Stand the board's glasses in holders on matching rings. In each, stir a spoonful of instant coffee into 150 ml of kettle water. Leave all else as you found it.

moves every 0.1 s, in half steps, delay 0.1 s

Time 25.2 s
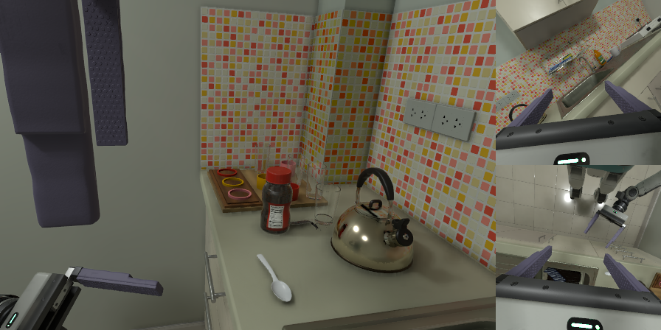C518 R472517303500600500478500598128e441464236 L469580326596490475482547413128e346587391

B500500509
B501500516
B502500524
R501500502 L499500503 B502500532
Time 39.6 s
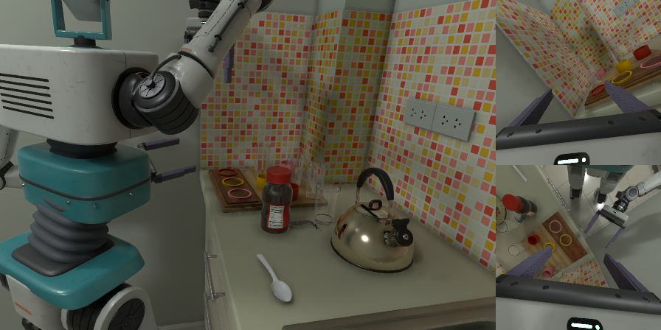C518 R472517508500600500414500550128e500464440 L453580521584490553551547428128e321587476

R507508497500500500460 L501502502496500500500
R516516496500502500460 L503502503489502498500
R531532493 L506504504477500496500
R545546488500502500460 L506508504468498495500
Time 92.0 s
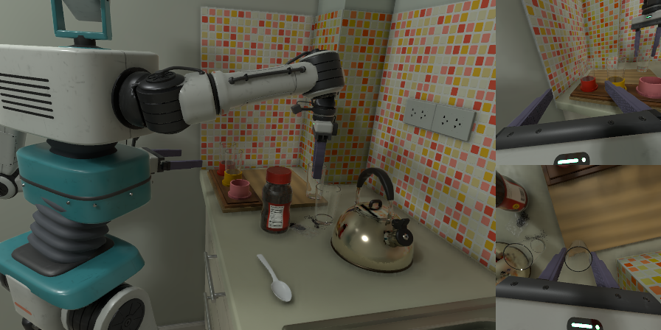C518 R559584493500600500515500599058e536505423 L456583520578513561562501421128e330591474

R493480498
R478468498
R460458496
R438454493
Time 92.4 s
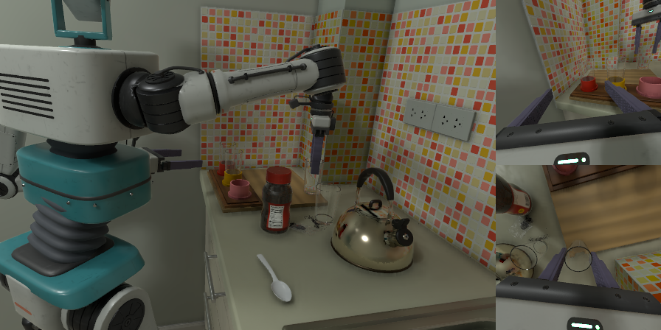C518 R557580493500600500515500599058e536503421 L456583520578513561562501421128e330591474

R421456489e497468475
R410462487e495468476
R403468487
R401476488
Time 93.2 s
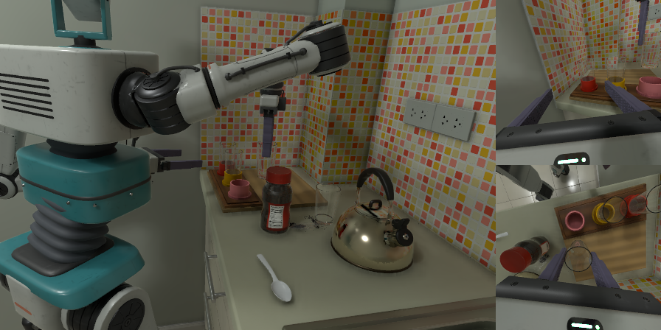C518 R516567487501600500515500599058e535493414 L456583520578512561562501421128e330591474

R421504489e491486516
R446504492
R466502495
R482502498
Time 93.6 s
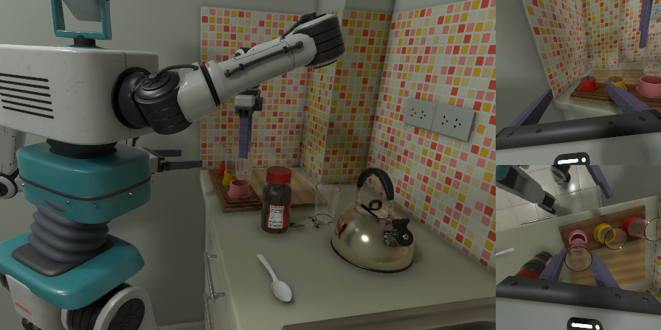C518 R501567485500600500515500599058e533490418 L456583520578513561562500421128e330591474

hold
hold
hold
hold
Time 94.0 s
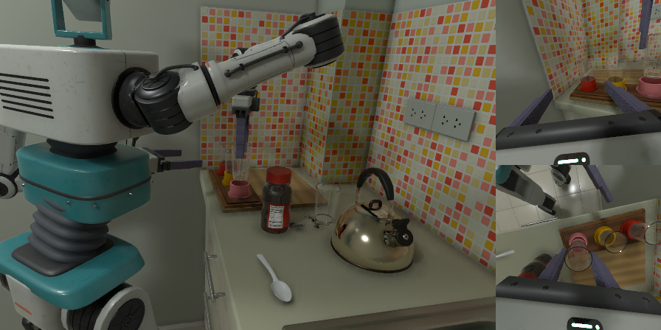C518 R499568485500600500515500599058e532489418 L456583520578513561562500421128e330591474

hold
hold
hold
R500502500
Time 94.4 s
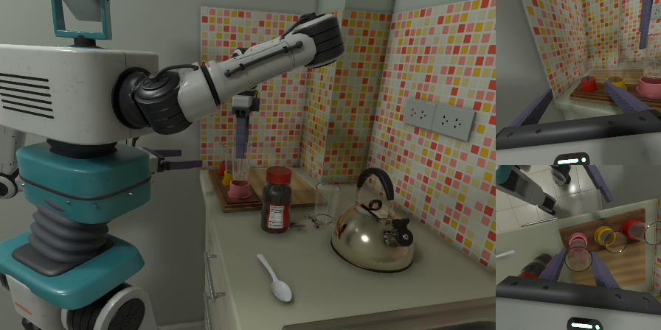C518 R499568485500600500515500599058e532489418 L456583520578513561562500421128e330591474

R500506500
R500514500
R498522501
R498532501
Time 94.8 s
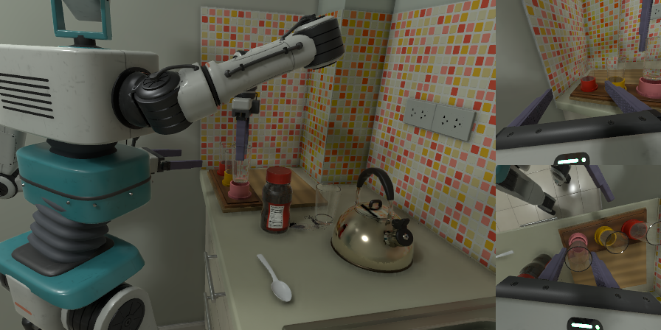C518 R499570485500600500515500599058e533490419 L456583520578513561562501421128e330591474

R499536498
R499534498
R499530498
R500520500
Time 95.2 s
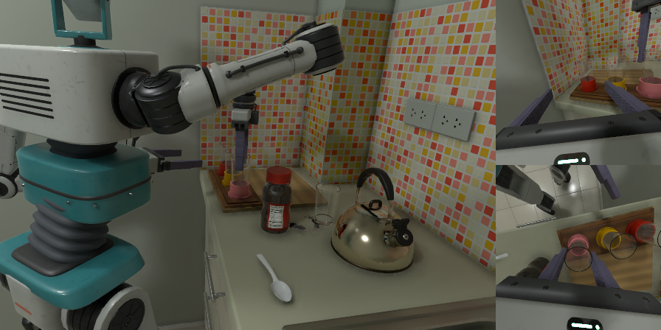C518 R499578485500600500515500599058e533493420 L456583520578513561562501421128e330591474

R500512500500500500520
R500506500
hold
hold
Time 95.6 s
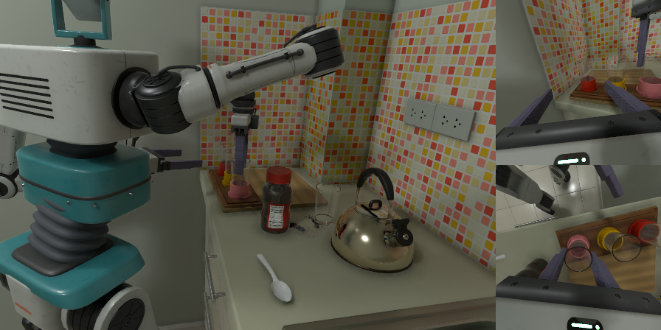C518 R499580485500600500515500599060e534495421 L456583520578513561562501421128e330591474

hold
hold
hold
hold
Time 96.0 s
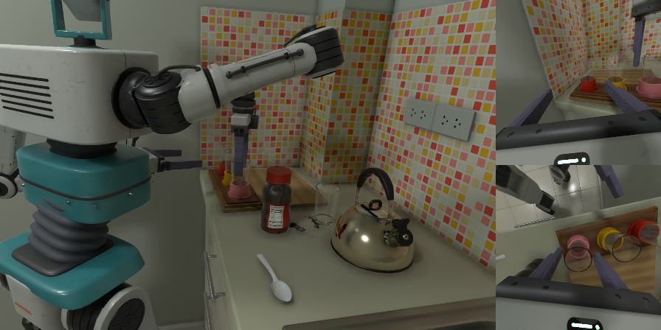C518 R499580485500600500515500599078e534495421 L456583520578513561562501421128e330591474

hold
hold
hold
hold
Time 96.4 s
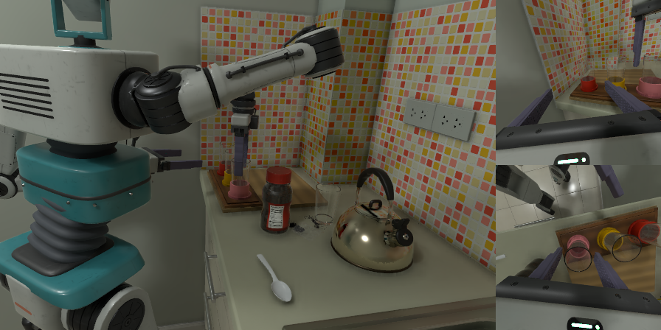C518 R499580485500600500515500599078e534495421 L456583520578513561562500421128e330591474

hold
hold
hold
hold
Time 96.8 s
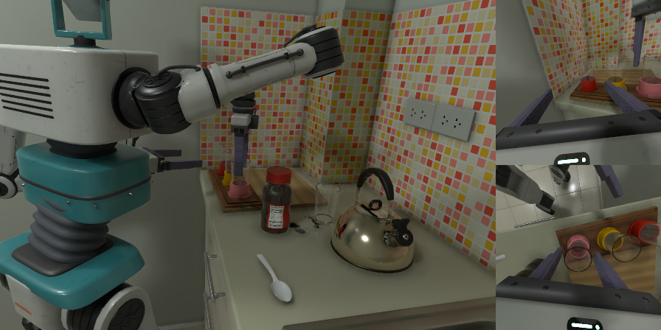C518 R499580485500600500515500599078e534495421 L456583520578513561562500421128e330591474

hold
hold
hold
hold
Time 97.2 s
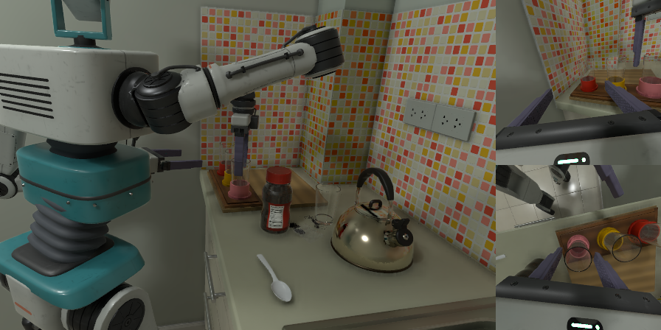C518 R499580485500600500515500599078e534495421 L456583520578513561562500421128e330591474

hold
hold
hold
hold
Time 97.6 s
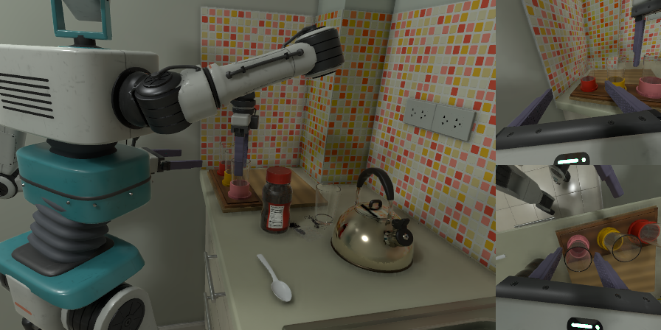C518 R499580485500600500515500599078e534495421 L456583520578513561562500421128e330591474

hold
hold
hold
hold
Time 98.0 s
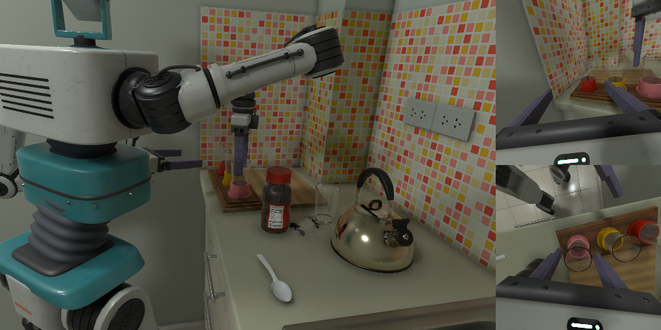C518 R499580485500600500515500599078e534495421 L456583520578513561562500421128e330591474

hold
hold
hold
hold
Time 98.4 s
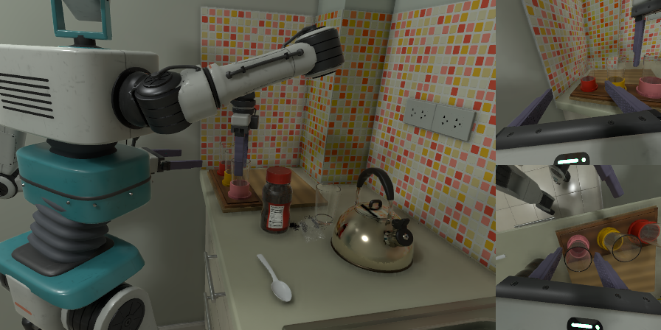C518 R499580485500600500515500599078e534495421 L456583520578513561562500421128e330591474

hold
hold
hold
R500488500
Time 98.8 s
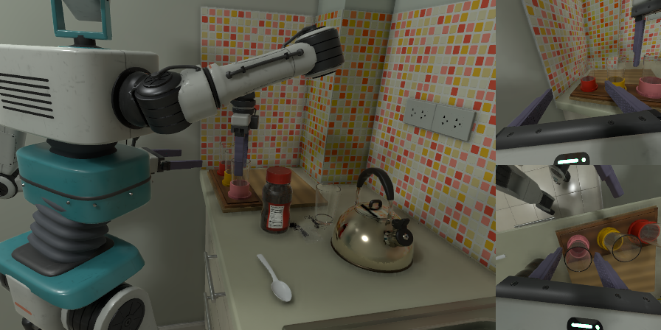C518 R499580485500600500515500599078e534495421 L456583520578513561562500421128e330591474

R502476499500502500478e495484493
R506466498500510500500
R510460492498518501500
R520462486498530501500
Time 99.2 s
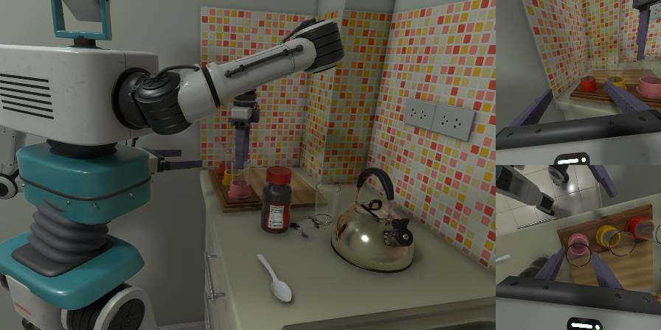C518 R500574484500600500520500598058e533492419 L456583520578512561562500421128e330591474

R527468481497544499500
R533476475497554499500
R537484473497558499497e504494464
R538488471495560498497e503494467
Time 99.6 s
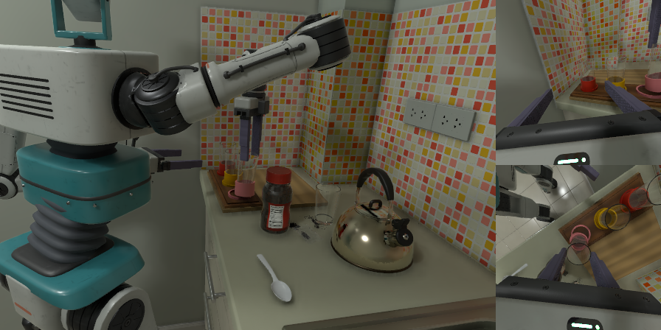C518 R506568480500600498553502585058e534490413 L456583520578512561562500421128e330591474

R538486471495560498500e501496470
R539486473497560497500e501498468
R539486473497562497500e503504469
R538486471496562495500e508518471
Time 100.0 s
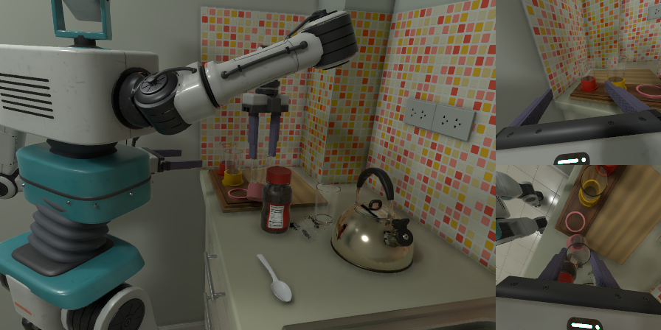C518 R515565473500600495586503551058e534490405 L456583520578513561562500421128e330591474

R539486473496560495500
R537486473496560495500
R537484473496560495500
R538484471496560495500
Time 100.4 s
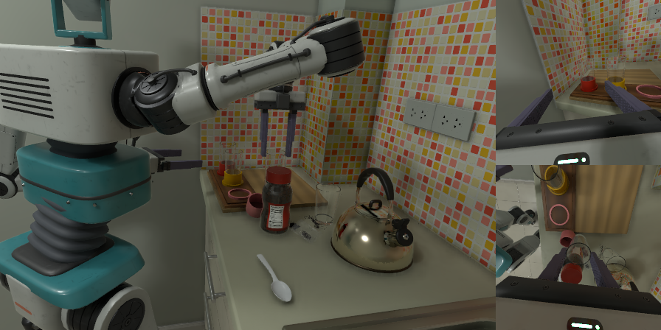C518 R523562467500600492600500506058e536493399 L456583520578513561562501421128e330591474

R538484471496560495500
R539484473497560493500
R539484473497560493500e497498480
R537484473495560493500e495494481
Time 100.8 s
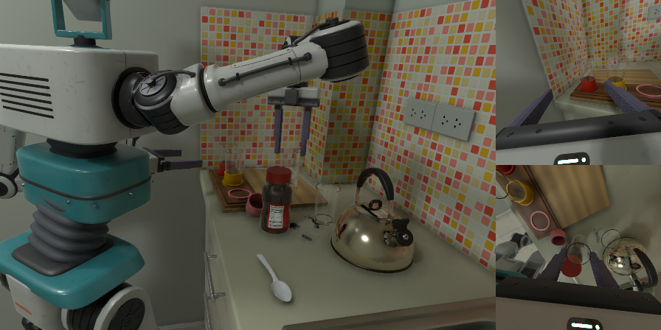C518 R532559461500599490592496460058e536494393 L456583520578513561562501421128e330591474

R536486472495560493500
R538486471497560491500
R539486473497560491500
R539486473497560491500
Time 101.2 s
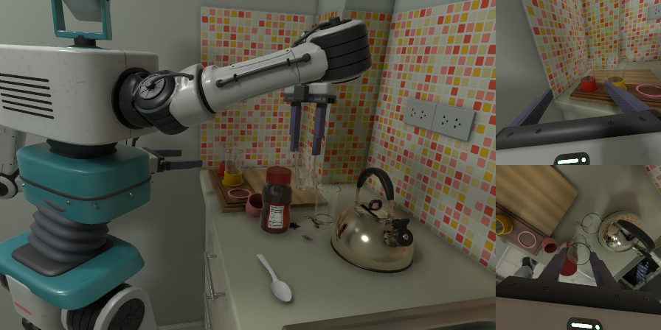C518 R541556454500599487563490423058e535494389 L456583520578513561562500421128e330591474

R539488473497560491500
R539488473497560491500
R536488472497560491500
R536490472496560489500
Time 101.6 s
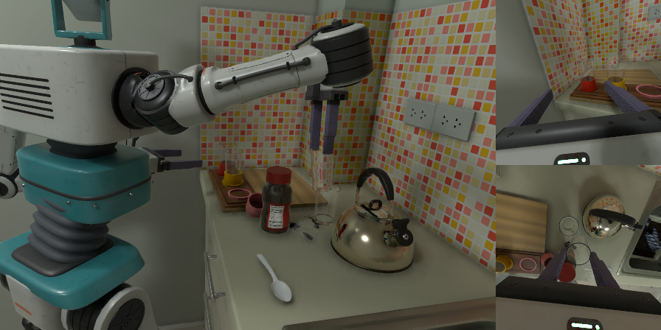C518 R549553448500599485520485403058e535496386 L456583520578513561562500421128e330591474

R539492473496560489500
R539492473496560489500
R538492471496560489500
R536494472496560489500
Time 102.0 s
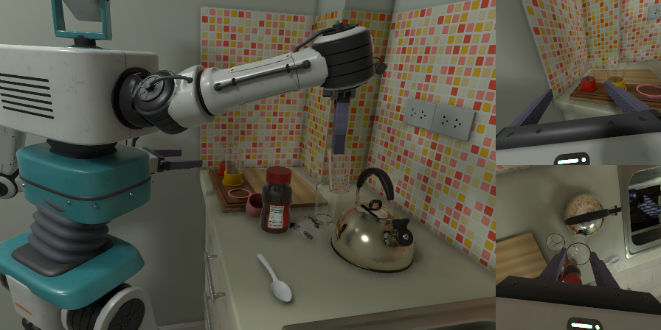C518 R558551442500598482473482405058e535497384 L456583520578513561562501421128e330591474

R539496473495558487500
R539498473495558487500
R539498473497560486500
R537500473497560486500
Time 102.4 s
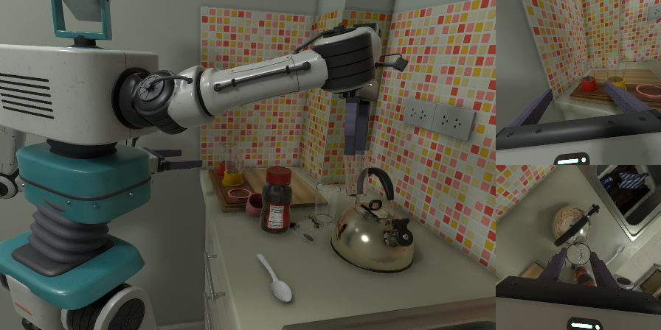C518 R567550436500598479432484428058e535498383 L456583520578513561562500421128e330591474

R538502471496558484500
R539504473496558484506
R539506473496558484500
R538508475495552487500
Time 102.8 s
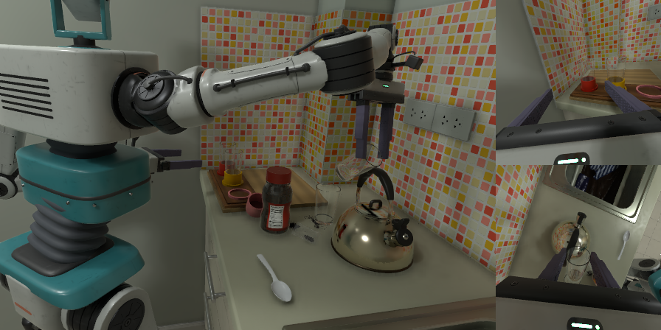C518 R575551430500597476406492467059e535499383 L456583520578512561562500421128e330591474

R532510477496544489500
R522508483497530491500
R511506489498518494500
R505504496499508498500
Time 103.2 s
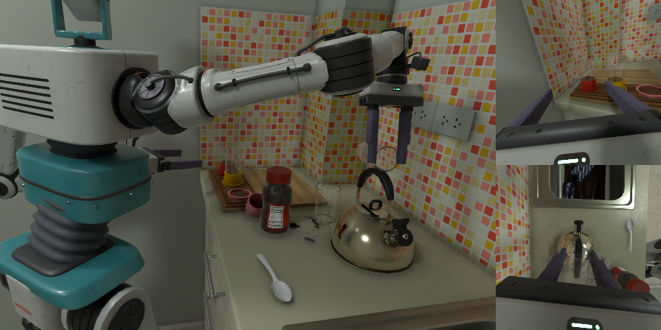C518 R581552425501597474400499496058e536499384 L456583520578513561562501421128e330591474

hold
hold
hold
hold
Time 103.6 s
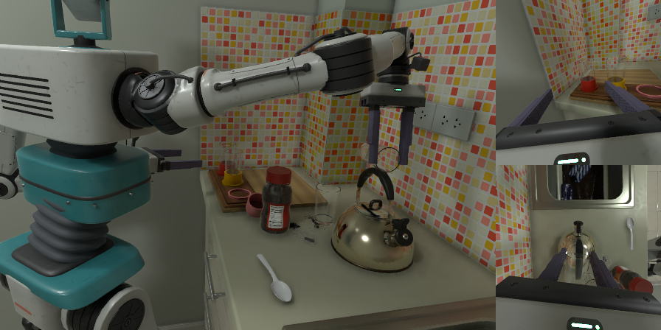C518 R581552425500597474400500498058e536499384 L456583520578512561562500421128e330591474

hold
R499506503500494500500
R498512505500490500500
R495526508500486500500
R495540508501484502500e505528490
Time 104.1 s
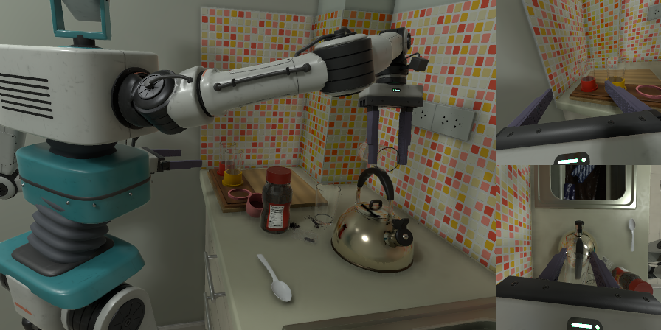C518 R581553426503596474400501494058e536499384 L456583520578512561562500421128e330591474

R493550505501486504500
R494552502501490504500
R498544501
R500534500500498500490
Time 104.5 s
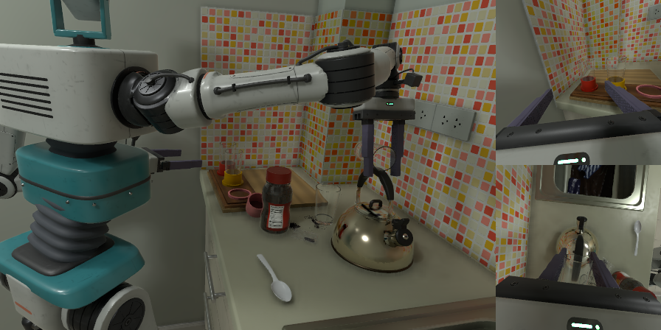C518 R580561427504597474401500485057e536504382 L456583520578512561562500421128e330591474

R499524498
hold
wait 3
R499508498
R499500498
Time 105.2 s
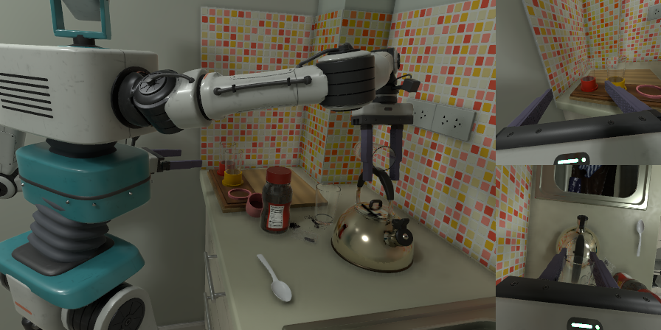C518 R580563427505596474401501485057e536505382 L456583520578512561562500421128e330591474

R499486498
R500470500501498502500
R499458503503494503500
R499458503507490502500
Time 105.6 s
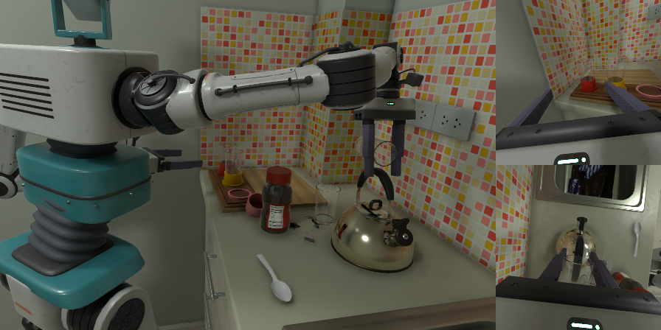C518 R580559427504597475401500484057e536504382 L456583520578513561562501421128e330591474

R499464503512482504500
R499470503515474507500
R498478507521468509500
R496482512524462508500
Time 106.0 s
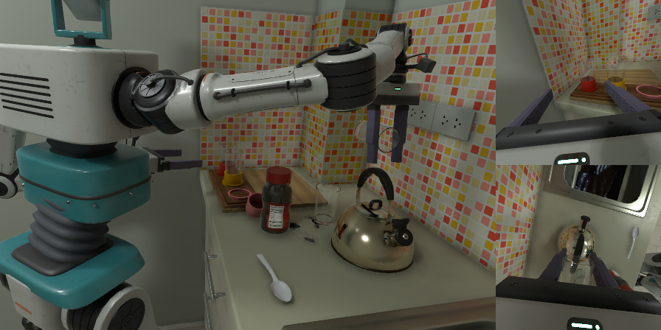C518 R580551428503599485405498468057e536504379 L456583520578512561562500421128e330591474

R496486518526460507500
R496488525526458505500
R497490531525458504500
R494492534525460504500
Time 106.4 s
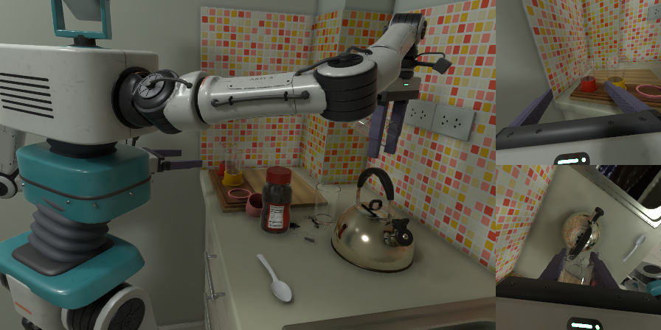C518 R579548432499600505420502440057e535508375 L456583520578513561562501421128e330591474

R491494540527460503500
R491494546528458500500
R488494549527458498500
R485496552526460497500
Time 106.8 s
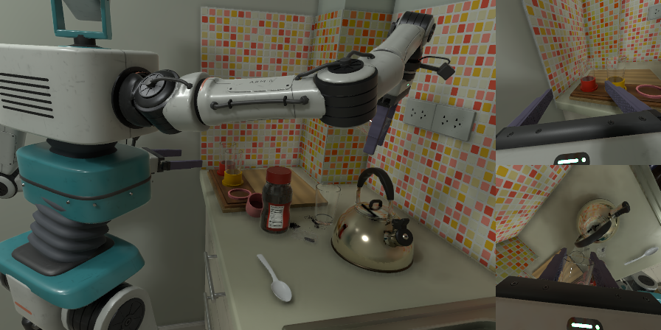C518 R577547441494597524443516419057e535509374 L456583520578513561562501421128e330591474

R485496557528460496500
R485496557530460493500
R484494559530462493500
R480492561531464493500
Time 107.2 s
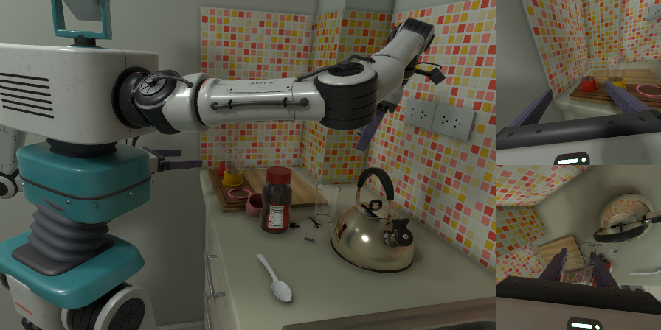C518 R574546454487590541471536411057e535510374 L456583520578513561562501421128e330591474

R476492562531464491500
R474492561530464489500e501498504
R474490561532464488500e501498504
R474488561534466487500e501502504
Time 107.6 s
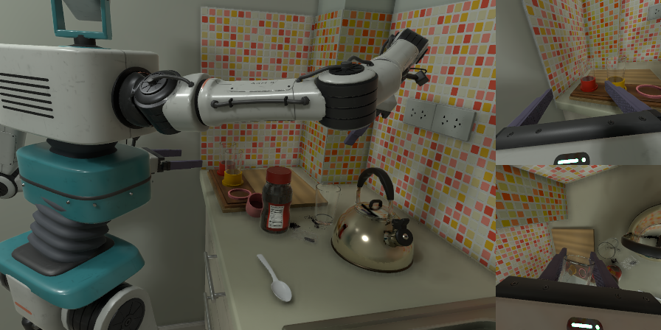C518 R569545466481582555495555416057e535511374 L456583520578513561562501421128e330591474

R470488558535468485500e500502500
R470486556535470485500e500502500
R469484554534470483500e504508505
R466486553536472482500e504510505
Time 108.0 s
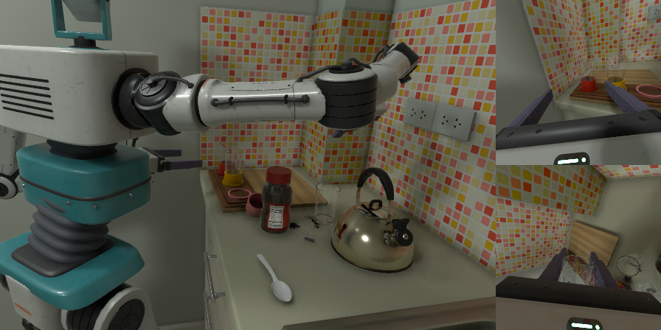C518 R562541481473566570525575439057e535511375 L456583520578512561562500421128e331591474

R465484549538474482500
R465482545537474480500
R464482541537476478500
R463484539537478478500
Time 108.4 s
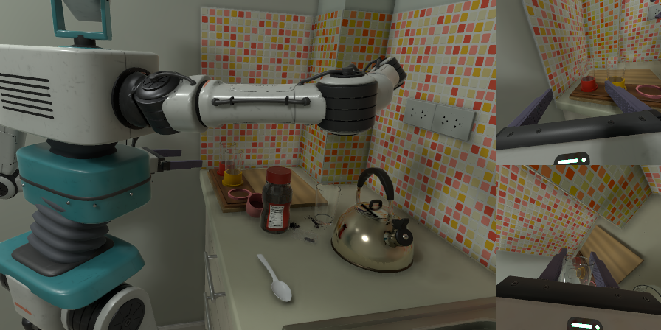C518 R554538492466549580547583469057e536513376 L456583520578513561562501421128e330591474

R465486537538480477500
R464490535538482477500
R463492533540484476500
R462494531540484476500
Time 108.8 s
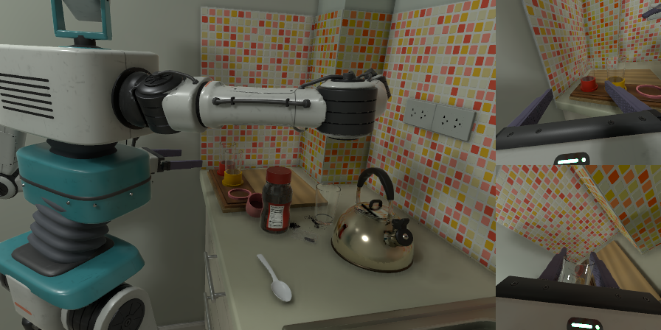C518 R546535500461531587563577502057e536515376 L456583520578513561562501421128e330591474

R462500531540488475500
R463506533539490473500
R463510533539490473500
R464518535537492473500
